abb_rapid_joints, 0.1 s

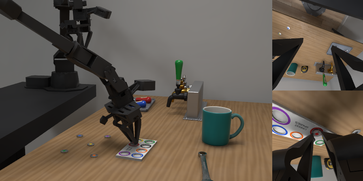R joints 36 34 89 -5 34 2, 508 -155 822, 34 19 -92, -60 80 -5, 19. L joints 63 20 65 -4 96 60, 284 73 1044, 6 5 -100, 3 100 5, 66. Camera 636 -935 1105, -15 97 -19, 99 16 1
T_ROB_R: MoveAbsJ [36.2,34.2,89.1,-4.7,34.0,2.2], vmax, fine, tool0;
T_ROB_R: g_MoveTo 18.6;
T_ROB_L: MoveAbsJ [62.5,20.3,64.6,-4.4,96.1,60.3], vmax, fine, tool0;
T_ROB_L: g_MoveTo 66.0;

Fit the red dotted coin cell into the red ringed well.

T_ROB_R: g_MoveTo 33.6;
